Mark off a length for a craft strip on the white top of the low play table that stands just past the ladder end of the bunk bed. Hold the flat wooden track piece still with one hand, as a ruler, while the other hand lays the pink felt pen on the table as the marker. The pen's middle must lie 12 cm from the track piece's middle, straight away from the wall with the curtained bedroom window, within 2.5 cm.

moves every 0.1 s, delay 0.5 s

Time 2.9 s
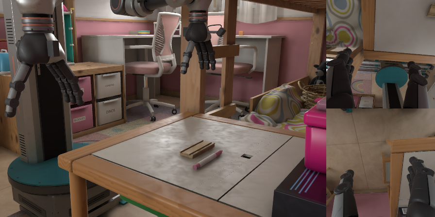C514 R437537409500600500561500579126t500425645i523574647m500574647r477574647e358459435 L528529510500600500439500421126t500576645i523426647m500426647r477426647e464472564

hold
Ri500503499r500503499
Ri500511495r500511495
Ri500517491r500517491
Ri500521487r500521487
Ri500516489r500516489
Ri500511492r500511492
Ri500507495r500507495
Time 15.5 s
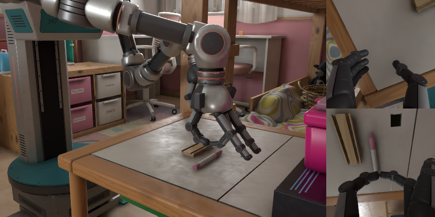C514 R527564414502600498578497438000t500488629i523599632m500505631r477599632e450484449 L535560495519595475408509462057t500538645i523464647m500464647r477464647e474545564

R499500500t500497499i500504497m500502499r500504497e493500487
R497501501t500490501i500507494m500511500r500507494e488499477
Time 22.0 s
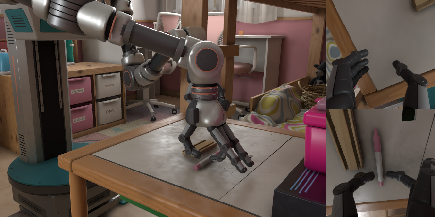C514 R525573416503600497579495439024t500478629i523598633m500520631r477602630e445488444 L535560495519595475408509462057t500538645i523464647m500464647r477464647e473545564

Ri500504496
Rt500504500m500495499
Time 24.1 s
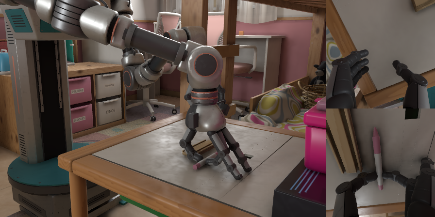C514 R525575415504600496579495439007t500484628i523593637m500510630r477592638e446489446 L535560495519595475408509462057t500538645i523464647m500464647r477464647e473545564

R500487500
R498487499
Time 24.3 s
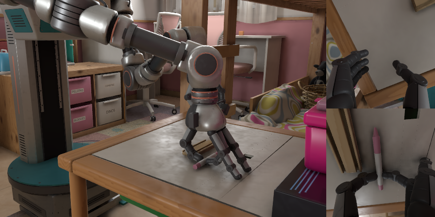C514 R525575415504600496579495439007t500485629i523592638m500510630r477591639e446489446 L535560495519595475408509462057t500538645i523464647m500464647r477464647e473545564

R497486498
R497487498i500498501r500504497
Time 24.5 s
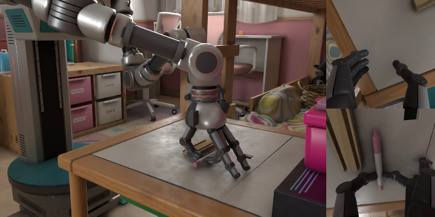C514 R525574416504600496579495439007t500485629i523590639m500510630r477588641e445489444 L535560495519595475408509462057t500538645i523464647m500464647r477464647e473545564

R498493499
hold
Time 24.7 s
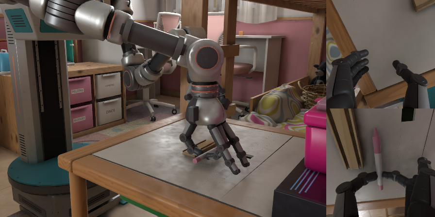C514 R525571415504600497579495439007t500485629i523588640m500510630r477587641e444487441 L535560495519595475408509462057t500538645i523464647m500464647r477464647e473545564

hold
R494500494i500498501e495495492 L499500487501504500500
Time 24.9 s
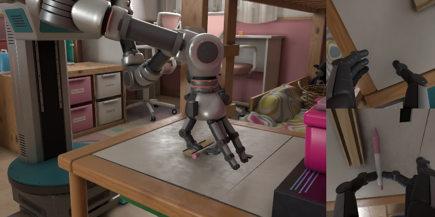C514 R524568415504600497579495439007t500485629i523586642m500510630r477587641e443485438 L535560495519595475408508462057t500538645i523464647m500464647r477464647e473545564

R486499487 L497500473502509501500
R480499480501500501500 L495500461503512501500
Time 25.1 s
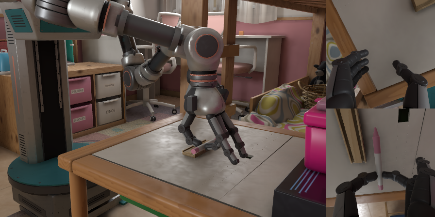C514 R524565415504600497579495439007t500485629i523585642m500510630r477587641e441484435 L535560495519595475408509462057t500538645i523464647m500464647r477464647e473545564

R478500477 L494499454503514501500
R478500478501499501500 L492499451503516501500
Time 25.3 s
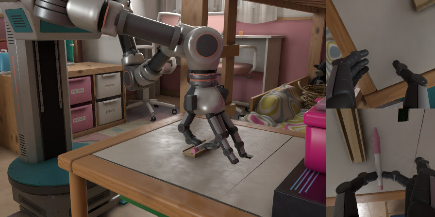C514 R523565415504600497579495439007t500485629i523584642m500510630r477586642e441483435 L535560495519595475408509462057t500538645i523464647m500464647r477464647e473545564

R479500480 L491499452503516501500
R482500484500500501500 L491499456503516501500
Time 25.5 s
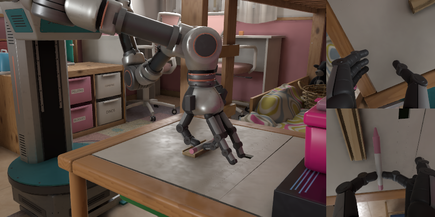C514 R522565413503600496579495439007t500485629i523583643m500510630r477586642e440482433 L535560491518595475406509466057t500538645i523464647m500464647r477464647e474545562

R485499489 L491499461503517501500
R487499494499500500500 L493500468503517501500
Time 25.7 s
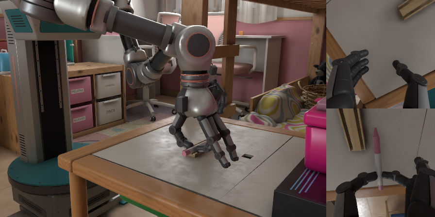C514 R517565408503600497579496439007t500485629i523583643m500510630r477586642e436482428 L534560481515596476403509476057t500538645i523464647m500464647r477464647e477542557

R488500496499500499500e485495488 L494500473502517501500
R489500498e485495489 L495499477502517501500
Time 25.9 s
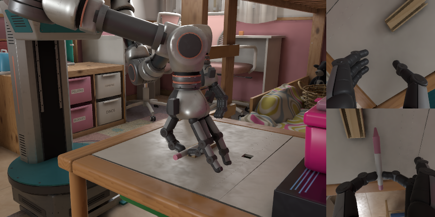C514 R512565404502600498579497439007t500485629i523583643m500510630r477586642e432481424 L532560470511597477401508488057t500538645i523464647m500464647r477464647e480537550

R489500500500500498500e485496488 L496499480502517500500
R489500500 L496499482503517500500
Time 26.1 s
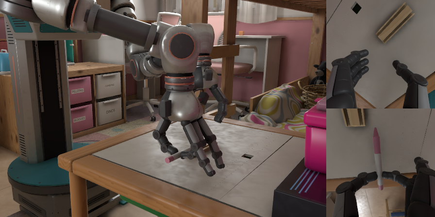C514 R508565400502600497579497439007t500485629i523583643m500510630r477586642e428481421 L530560461507597479400507501057t500538645i523464647m500464647r477464647e483531543

R489500501500500498500 L497499482503517501500
R489501502 L498500483503517501500
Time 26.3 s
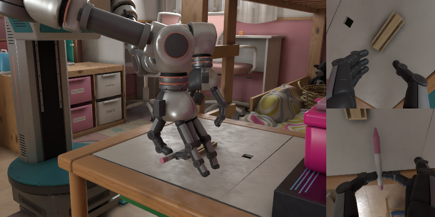C514 R506564399502600497579497439007t500485629i523583643m500510630r477586642e425481418 L528560456504598480401507511057t500538645i523464647m500464647r477464647e485526538

R490501502500500499500 L497499484502517501500
R491501501500500499500 L498499488502514501500
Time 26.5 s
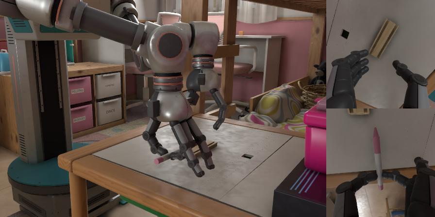C514 R504565399503600496579496439007t500485629i523583643m500510630r477586642e422480415 L527560451501598482403506524057t500538645i523464647m500464647r477464647e487521534

R493500501500500499500 L499499491501510500500
R496500501500500499500 L500500495501506500500
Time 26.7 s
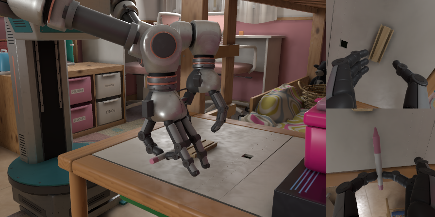C514 R501564399504600496579494439007t500485629i523583643m500510630r477586642e418479413 L526560447499599484407505537057t500538645i523464647m500464647r477464647e488516530

L499500497
L500500499
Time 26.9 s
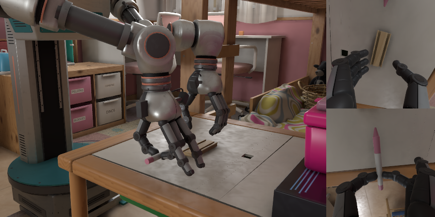C514 R499565399505600496579493439007t500485629i523583643m500510630r477586642e415478411 L526560443496599487413503549057t500538645i523464647m500464647r477464647e489510526

hold
hold
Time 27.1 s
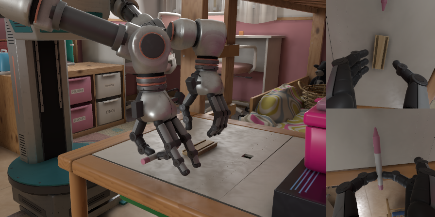C514 R496565400506600496579492439007t500485629i523583643m500510630r477586642e412478409 L525560440494599490420501560057t500538645i523464647m500464647r477464647e489504522

hold
L507508507
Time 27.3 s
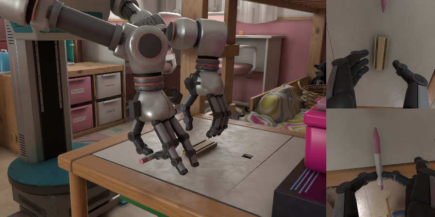C514 R496565400507600496579492440007t500485629i523583643m500510630r477586642e411478409 L525560439493599491422500563057t500538645i523464647m500464647r477464647e489500520

L513517514500501500500
L512519513
L507517508
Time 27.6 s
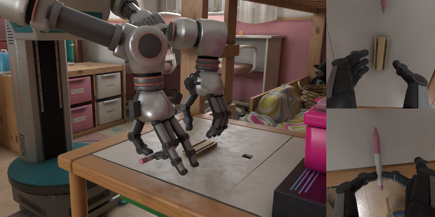C514 R496565400507600496579492439007t500485629i523583643m500510630r477586642e411478408 L525560439493599491422500563057t500538645i523464647m500464647r477464647e489499519

L503514504
L501511501
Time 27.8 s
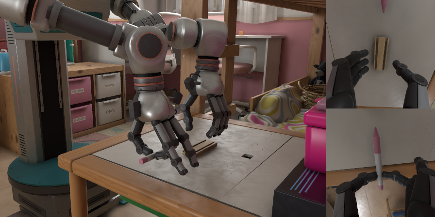C514 R496565400507600496579492439007t500485629i523583643m500510630r477586642e411478408 L525560439493599491422501563057t500538645i523464647m500464647r477464647e489500519

L500506500
hold
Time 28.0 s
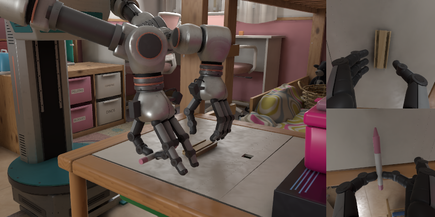C514 R496565400507600496579492439007t500485629i523583643m500510630r477586642e411478408 L528565442493599491423500563057t500538645i523464647m500464647r477464647e490502521

hold
Lt500497500i500503500m500503500r500503500
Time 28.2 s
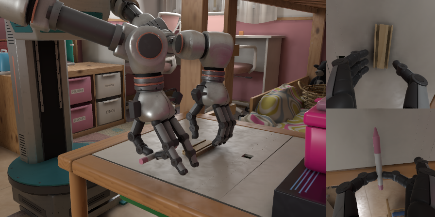C514 R496565400507600496579492439007t500485629i523583643m500510630r477586642e411478409 L530568444493599491423500563057t500538645i523464647m500464647r477464647e491503522

Lt500492500i500508500m500508500r500508500
Lt500488500i500512500m500512500r500512500
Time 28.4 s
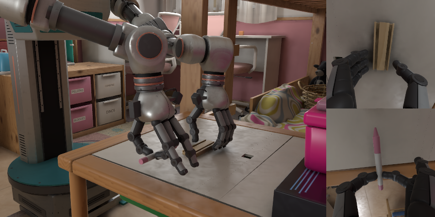C514 R496565400507600496579492439007t500485629i523583643m500510630r477586642e411478408 L530570444493599491423500563057t500538645i523464647m500464647r477464647e491503522

Lt500488500i500512500m500512500r500512500
Lt500495500i500503500m500503500r500503500
Lt500496499i500501500m500501500r500501500
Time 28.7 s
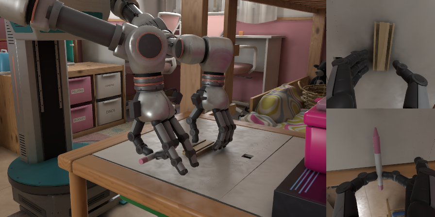C514 R496565400507600496579492439007t500485629i523583643m500510630r477586642e411478409 L530570444493599491423500563057t500538645i523464647m500464647r477464647e491503522

R501502502499500500500 Lt500494498i500502499m500502499r500502499
R509509512 Lm500503499
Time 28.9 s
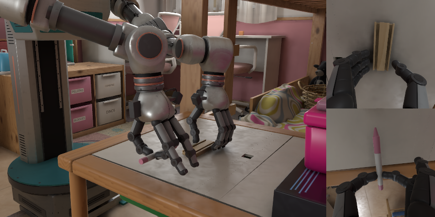C514 R496565400507600496579492439007t500485629i523583643m500510630r477586642e411478409 L530570444493599491423501563049t500534645i523468647m500468647r477468647e491503522

R517515520 Lt500494498i500504499m500505499r500504499
R516517519
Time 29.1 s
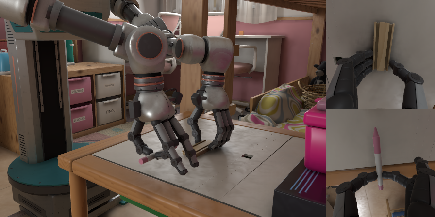C514 R496565400507600496579492439007t500485629i523583643m500510630r477586642e411478409 L530570444493599491423501563037t500529645i523475647m500474647r477474647e491503522

R510517513 Lt500494499
R505514506
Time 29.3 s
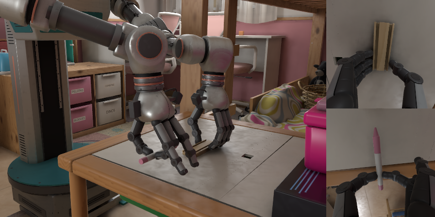C514 R496565400507600495579491439007t500485629i523583643m500510630r477586642e411478409 L530570444493599491423500563037t500528645i523474647m500473647r477473647e491503522

R502510502
R500506500
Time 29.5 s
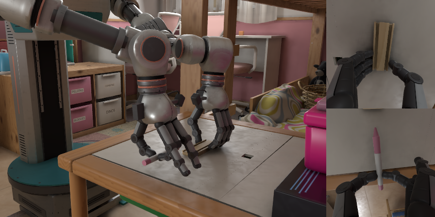C514 R498567403507600495579491440007t500485629i523583643m500510630r477586642e412480410 L530570444493599491423500563036t500528645i523474647m500474647r477474646e491503522

hold
hold
